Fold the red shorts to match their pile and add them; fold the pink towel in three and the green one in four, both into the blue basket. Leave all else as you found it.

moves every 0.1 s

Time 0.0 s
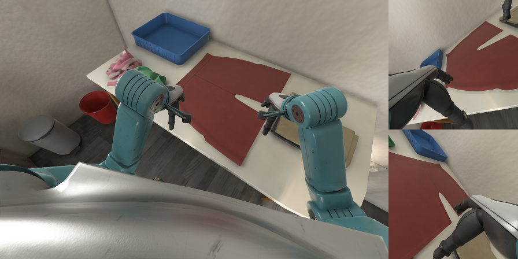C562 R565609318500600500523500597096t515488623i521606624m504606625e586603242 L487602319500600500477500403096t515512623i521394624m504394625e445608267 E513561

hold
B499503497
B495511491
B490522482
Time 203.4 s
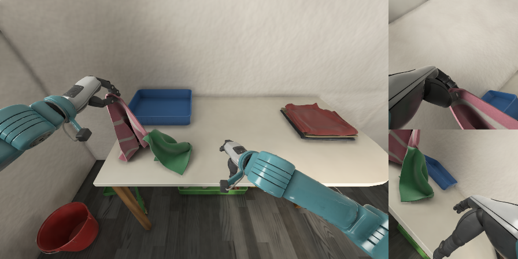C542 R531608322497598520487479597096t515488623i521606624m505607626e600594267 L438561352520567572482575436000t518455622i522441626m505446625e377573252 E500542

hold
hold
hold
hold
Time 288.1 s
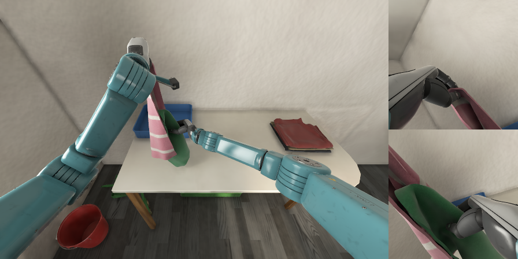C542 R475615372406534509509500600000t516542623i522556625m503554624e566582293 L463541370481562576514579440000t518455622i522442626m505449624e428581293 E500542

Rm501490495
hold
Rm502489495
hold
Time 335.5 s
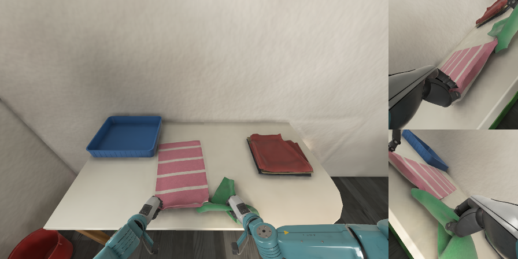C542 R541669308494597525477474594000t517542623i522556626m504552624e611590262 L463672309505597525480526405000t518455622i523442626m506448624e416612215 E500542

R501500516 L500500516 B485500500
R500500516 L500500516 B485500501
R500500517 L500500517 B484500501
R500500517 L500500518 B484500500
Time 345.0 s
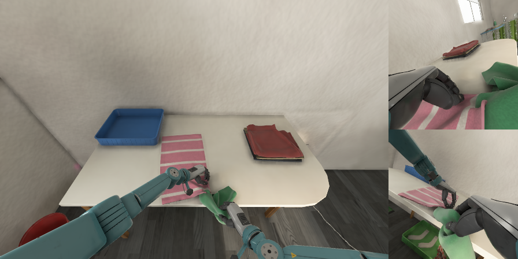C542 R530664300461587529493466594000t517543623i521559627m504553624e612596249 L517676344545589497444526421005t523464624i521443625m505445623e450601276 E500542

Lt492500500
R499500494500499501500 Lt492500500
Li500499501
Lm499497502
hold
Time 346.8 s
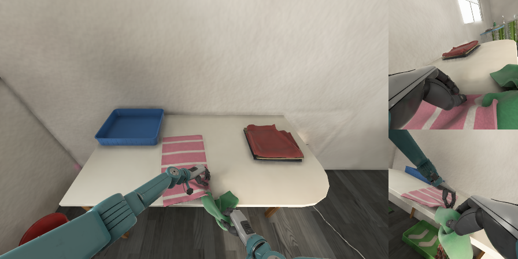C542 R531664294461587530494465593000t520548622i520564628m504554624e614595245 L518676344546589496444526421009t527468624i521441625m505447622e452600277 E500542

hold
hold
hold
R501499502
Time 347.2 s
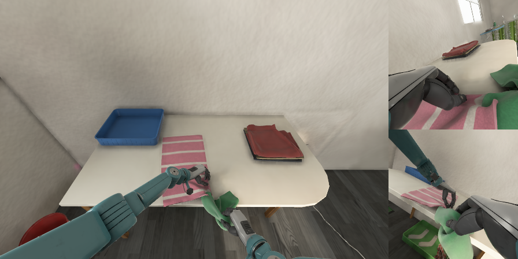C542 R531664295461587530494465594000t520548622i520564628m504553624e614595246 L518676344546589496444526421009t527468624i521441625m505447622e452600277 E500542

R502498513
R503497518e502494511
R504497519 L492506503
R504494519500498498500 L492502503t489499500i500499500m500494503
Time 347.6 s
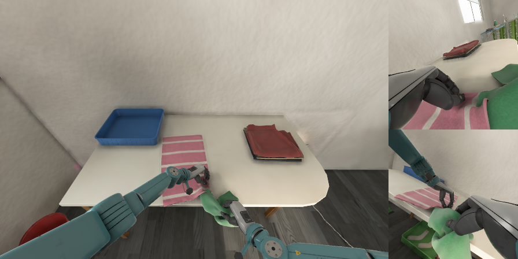C542 R532663302460587529493466594000t520547622i521563628m504553624e614594249 L517676345545589497444526421007t524465624i521441626m504445623e452601277 E500542

R504491518500498496500 L493496501t490502501i500498500m500493503e479502500
R503488515500498496500 L494488499t492506501i500495500m500492502
R503487513501498496500 L496481498t495505501i500497500m500495501
R503489511501498497500 L497481498501499501500t498508500i500494500m500493500
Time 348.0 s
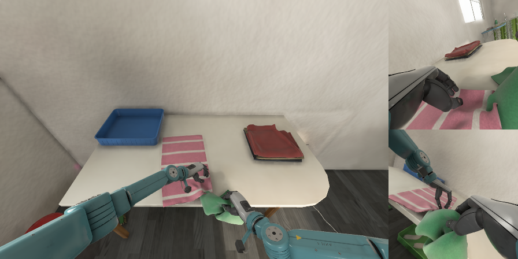C542 R534658308465589528488466593000t520547622i521562628m504553624e616590253 L515670345544590498444526421018t515470625i521437626m504437625e441600278 E500542

R503494510501498497500 L497486497501498502500t499505500m500495500e474490509
R503496509 L496488496501497502500t500500499i500499500m500499500e479495503
R502495510500499498500 L495485495501496501500t500502500i500497500m500498500e482505491
R502494512501499497500 L491481496501495502500t500501500i500499500m500499500e483513481
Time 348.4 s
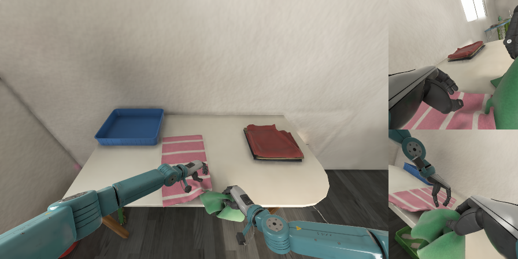C542 R535656312467590528485466593000t520547622i521562628m504553624e616588255 L513664343541591502447526419026t515473624i521433626m504433625e432599279 E500542

R503494513501499496500 L485480497502494504500t500506500i500495500m500495500e483515477
R503494513501499496500 L480478498503493505500t500503500i500497500m500497500
R503495513501498496500 L477477498503494504500t500505500i500496500m500496500
R502496512501498497500 L475477497503494504500t500502500i500497500m500497500
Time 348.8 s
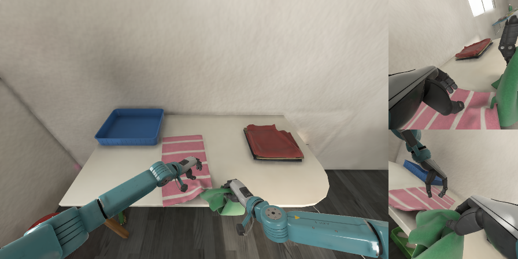C542 R536653318472592529481465592000t520547622i521562628m504553624e616586259 L504655343535593509453526415035t515478624i521428626m504428625e424604270 E500542

R502496513500499497500 L473477496502494504500t500505500i500495500m500495500
R502498513500499496500 L472476495502494504500t500508500i500493500m500493500
R502499509501499497500 L478482497502496503500t500507500
L490492499
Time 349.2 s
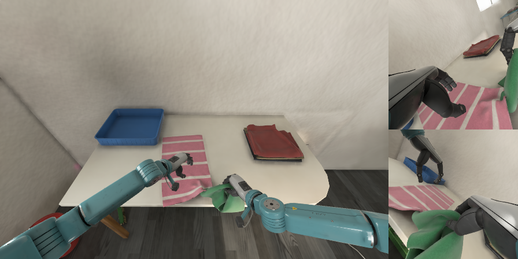C542 R537653322475592529478466591000t520547622i521562628m504553624e616585261 L494646341530594514459526413049t515485624i521422626m504421625e416604265 E500542

L498499500
hold
hold
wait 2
R498488505502500500500e502494505 L494498501501501498500
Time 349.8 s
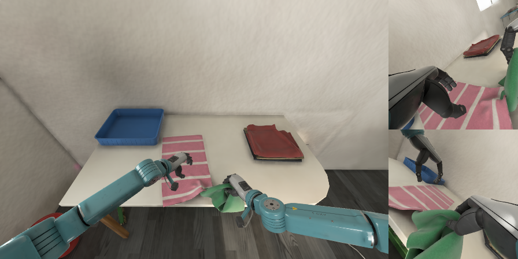C542 R537653322475592529478465591000t520547622i521562628m504553624e616585261 L493646341530594514458526413050t515486624i521421626m504421625e415604264 E500542

R497475510504500501500e503490506 L487495503501502497500
R496469512506500501500e504490505 L482494504502503496500
R496470512506500502500 L483495504502503495500
R497470512506500502500 L484495504502503495500
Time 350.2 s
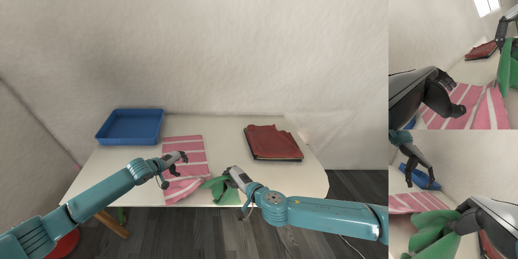C542 R536641327474590536479459589000t520547622i521562628m504553624e617581263 L488644343536592515457531415050t515486624i521421626m504421625e408601264 E500542

R497470513506500501500 L484494504502503495500
R496470512506500501500 L483495504502503496500
R496470512506500502500 L483495504502503496500
R496470512506500502500e502490506 L484495504502504495500
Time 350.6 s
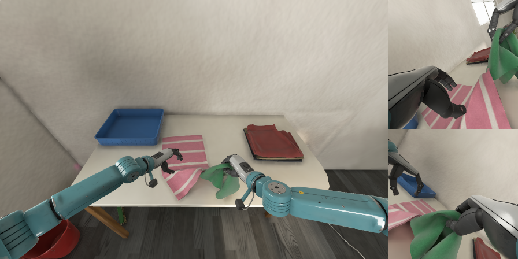C542 R534628332472586543480451585000t520547622i521562628m504553624e618578265 L481642345542589516455536418050t515486624i521421626m504421625e401595266 E500542

R497470512506500501500 L484495503502504495500
R496470512506500501500 L484494504502503496500
R496472511505500502500 L485495503502503496500
R498482507 L489497503
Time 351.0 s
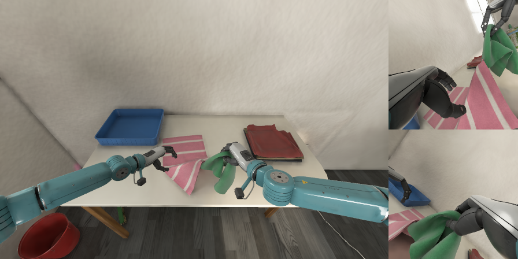C542 R533616338470581550481444580000t520547622i521562628m504553624e619575268 L475639346549586517454542422050t515486624i521421626m504421625e393583271 E500542

R500494503502500500500
hold
hold
hold
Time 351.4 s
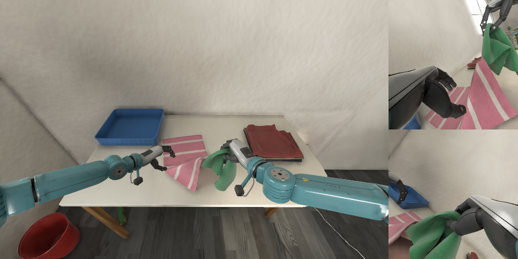C542 R533614338470580551481442579000t520547622i521562628m504553624e618575268 L473639347549585517454542422050t515486624i521421626m504421625e392579274 E500542

hold
hold
L501500499
hold
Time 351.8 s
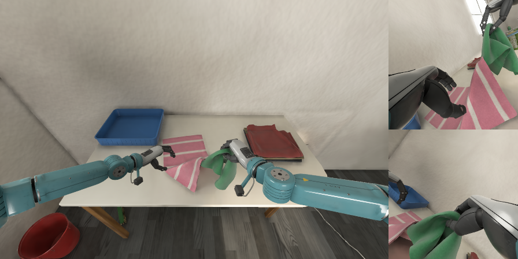C542 R533614338470580551481442579000t520547622i521562628m504553624e618575268 L473639346550585517454542422050t515486624i521421626m504421625e392580273 E500542

hold
L500500500
hold
hold
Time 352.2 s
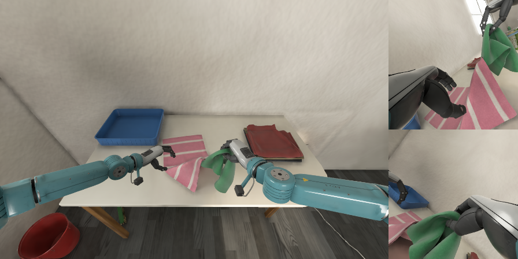C542 R533614338470580551481442579000t520547622i521562628m504553624e618575268 L474639346550585517454542422050t515486624i521421626m504421625e392580273 E500542

L500500500
hold
hold
hold
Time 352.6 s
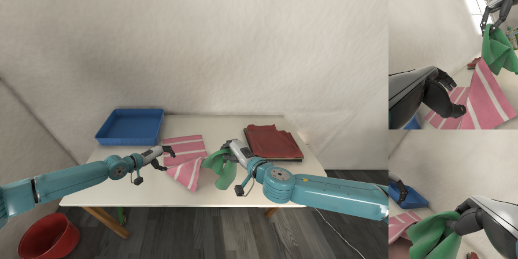C542 R533614338470580551481442579000t520547622i521562628m504553624e618575268 L474639346550585517454542422050t515486624i521421626m504421625e392580273 E500542

hold
hold
hold
hold
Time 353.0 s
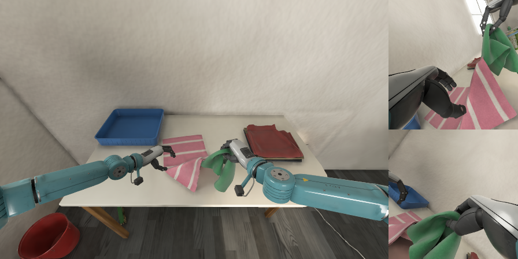C542 R533614338470580551481442579000t520547622i521562628m504553624e618575268 L474639346550585517454542422050t515486624i521421626m504421625e392580273 E500542

hold
hold
hold
hold
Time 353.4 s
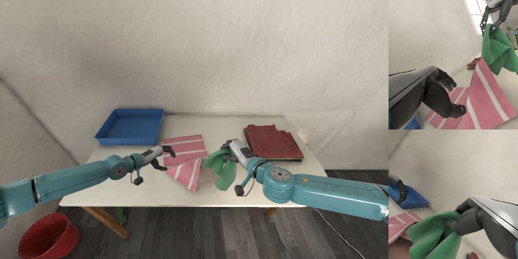C542 R533614338470580551481442579000t520547622i521562628m504553624e618575268 L474639346550585517454542422050t515486624i521421626m504421625e392580273 E500542

hold
hold
hold
hold
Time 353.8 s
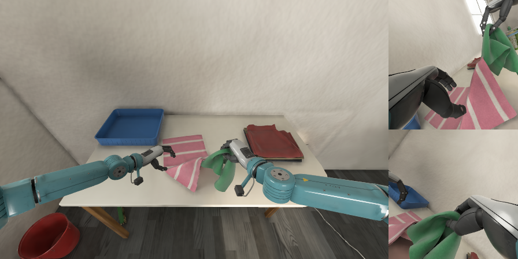C542 R533614338470580551481442579000t520547622i521562628m504553624e618575268 L474639346550585517454542422050t515486624i521421626m504421625e392580273 E500542

hold
hold
hold
hold
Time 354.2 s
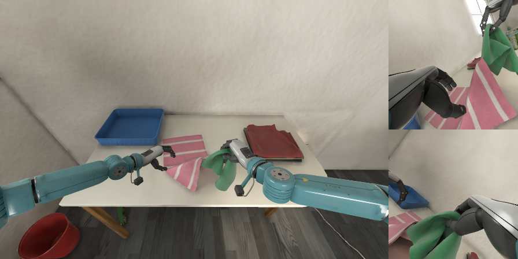C542 R533614338470580551481442579000t520547622i521562628m504553624e618575268 L474639346550585517454542422050t515486624i521421626m504421625e392580273 E500542

hold
hold
hold
R505497520
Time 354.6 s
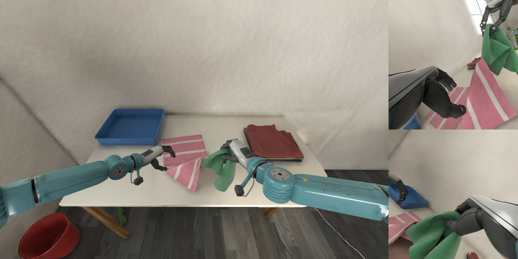C542 R533614338470580551481442579000t520547622i521562628m504553624e618575268 L474639346550585517454542422050t515486624i521421626m504421625e392580273 E500542

R511494539501500501500e497491512
R513494546502500501500
R512496542
R511496536502500500500
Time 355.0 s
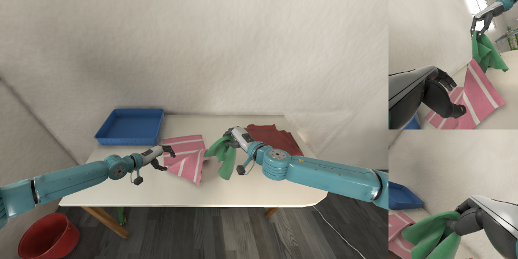C542 R537612355469579552481441579000t520547622i521562628m504553624e617571272 L474639346549585517454542422050t515486624i521421626m504421625e392580273 E500542

R510497529502500500500
R509499521502500501500
R508501513
R507506506500500499500
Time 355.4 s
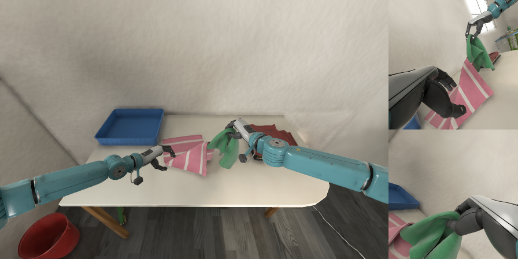C542 R541612365469578554482439577000t520547622i521562628m504553624e615572274 L474639346549585517454542422050t515486624i521421626m504421625e392580273 E500542

R506511502498501498500
R504521501496501498500e496501503
R504529501496501498500e494505503
R503533500496501497500
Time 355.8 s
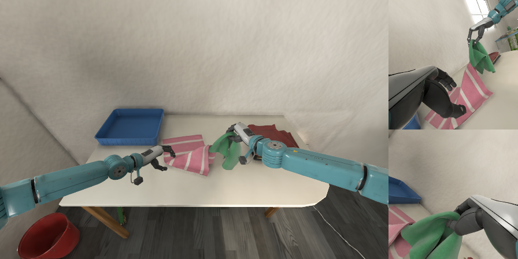C542 R543620366472581551481443580000t520547622i521562628m504553624e613573275 L474639346550585517454542422050t515486624i521421626m504421625e392580273 E500542

R502535498495501497500
R500533495494501497500
R498534489494501496500
R498535482493501496500
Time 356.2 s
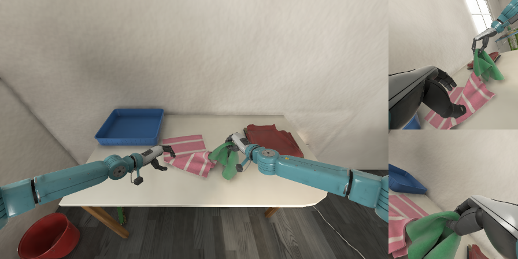C542 R544635363476586545479451584000t520547622i521562628m504553624e610578276 L474639346550585517454542422050t515486624i521421626m504421625e392580273 E500542

R497536475493502496500
R497535472493502496500e497508496
R497534472493501496500
R497532475493501495500
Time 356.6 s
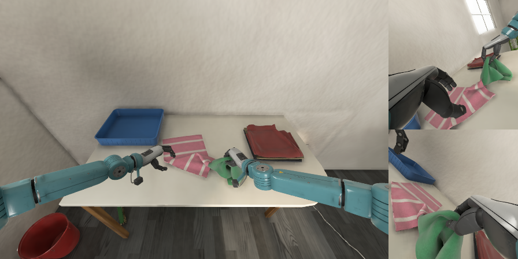C542 R543650352482592536479461589000t520547622i521562628m504553624e608582274 L474639346550585517454542422050t515486624i521421626m504421625e392580273 E500542

R497531477492501495500
R497528479493501494500
R497527479493501494500
R497526480493501494500
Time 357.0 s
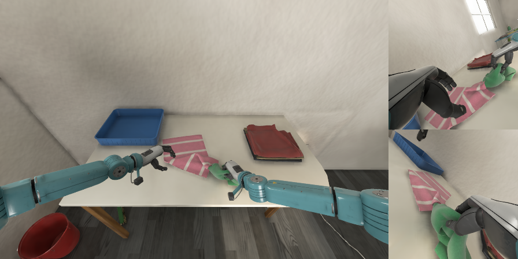C542 R542662342490596526477472593000t520547622i521562628m504553624e605586273 L474639346550585517454542422050t515486624i521421626m504421625e392580273 E500542

R498524482493501495500e492505503
R498515488496501497500e495502503
hold
hold
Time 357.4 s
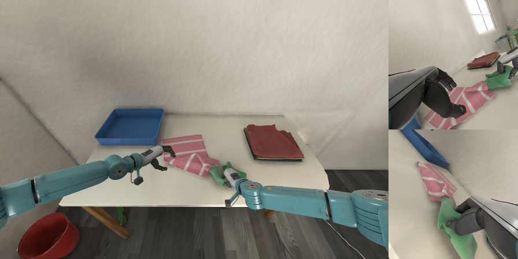C542 R541669337495598521477479595000t520547622i521562628m504552624e603587274 L474639346550585517454542422050t515486624i521421626m504421625e392580273 E500542

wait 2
Rt500526484i498469485m500491495
Rt498511494i499481492m500499498
Rt496492501i500496497m500507501
Rt495485502i500502498m501510501
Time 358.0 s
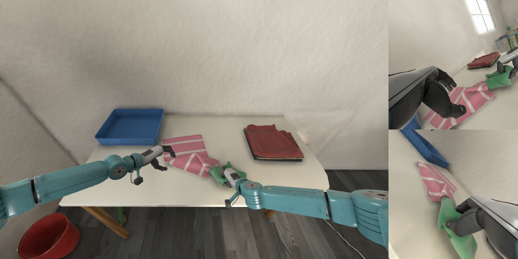C542 R541669337495598521477479595000t520545622i522561627m504554624e603587274 L474639346550585517454542422050t515486624i521421626m504421625e392580273 E500542

Rt494484503m501510502
Rt496487502
Rt499496501m500502501
Rt500501500m500499500
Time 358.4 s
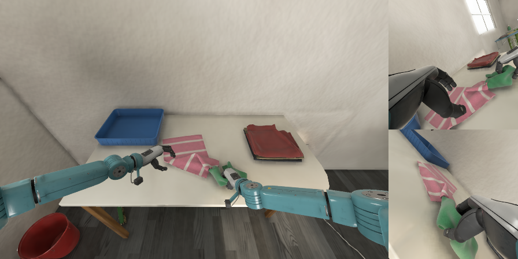C542 R541669337495598521477479595020t514529625i521563625m504564626e603587274 L474639346550585517454542422050t515486624i521421626m504421625e392580273 E500542

Rt501497500i500505500m500504500
R500499500t501493500i500508500m500508500
hold
hold
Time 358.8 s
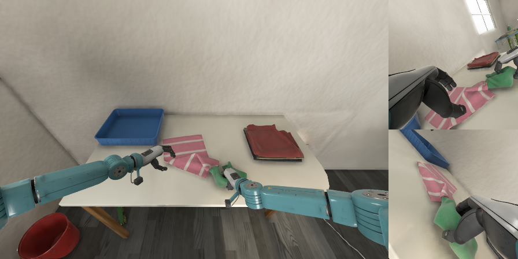C542 R541669337495598521477479595033t515523625i521570625m504571626e603587274 L474639346550585517454542422050t515486624i521421626m504421625e392580273 E500542

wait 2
Rt500496500i500504500m500504500
R500499500t500492500i500508500m500508500
R501493499t500496500i500504500m500503500
R503483498501500500500t500493500i500507500m500506500
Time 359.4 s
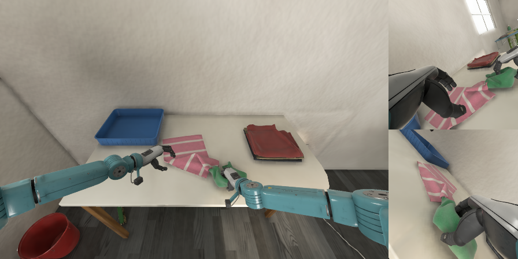C542 R541668337495598520477479595045t515517625i521577625m504577626e604587274 L474639346550585517454542422050t515486624i521421626m504421625e392580273 E500542

R507472498502500500500t500497500i500503500m500502500
R510464497502500501500t500493500i500507500m500507500
R513463496502499502500
R515468496503498503500e524478490
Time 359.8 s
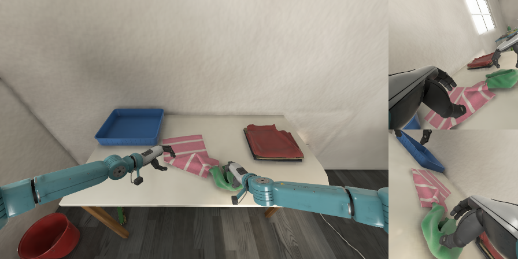C542 R545654336494597524477476594058t515511625i522583625m504583626e612580271 L474639346550585517454542422050t515486624i521421626m504421625e392580273 E500542

R517473495502497505500
R521474495502497506500
R524475494502498506500
R527477493502498505500
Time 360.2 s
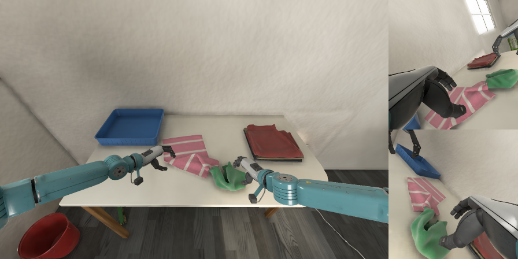C542 R553643334486595527476471592060t515510625i521584625m504584626e622571264 L474639346550585517454542422050t515486624i521421626m504421625e392580273 E500542

R530479493502497505500
R532481493502497505500
R526486494502498504500
R513493497
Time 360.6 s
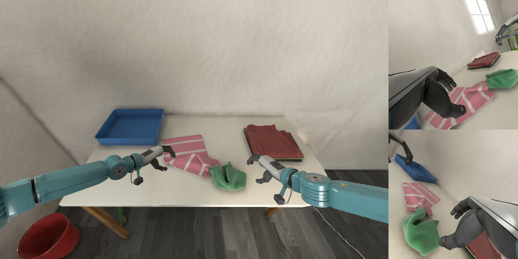C542 R565635331478593529475466591060t515510625i521584625m504584626e630563253 L474639346550585517454542422050t515486624i521421626m504421625e392580273 E500542

R503498500500500501500
hold
hold
B500499500
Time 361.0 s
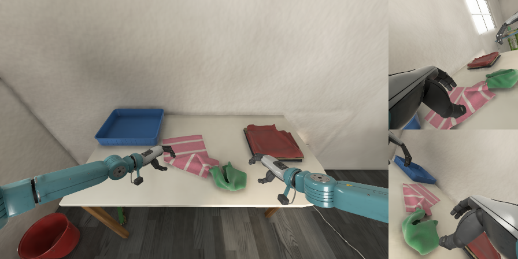C542 R566634331478593529475466591060t515510625i521584625m504584626e631563253 L474639346550585517454542422050t515486624i521421626m504421625e392580273 E500542

B503492500
B508479500
B513465499
B516454499
